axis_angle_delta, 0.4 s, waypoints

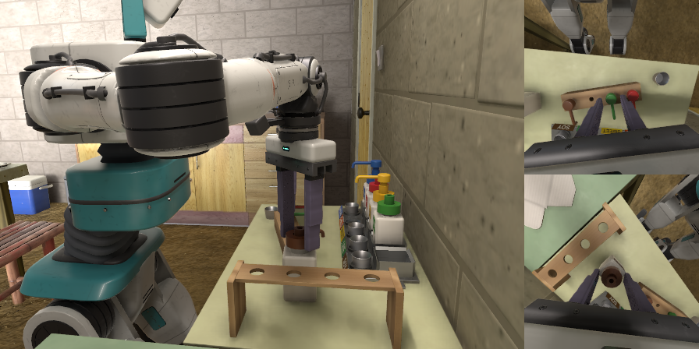R 388 -166 111, 0 0 -100, -59 81 0, 58. L 365 91 87, -4 -1 -100, -15 99 0, 42. Base. Camera 384 -769 359, -9 97 -23, 100 8 -3

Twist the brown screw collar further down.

right position: 0.0 0.1 0.0; rotation: 0.00 0.00 1.00 23.8; gripper: 3.8
left position: 0.0 0.0 0.0
base: 0.0 0.0 0.0
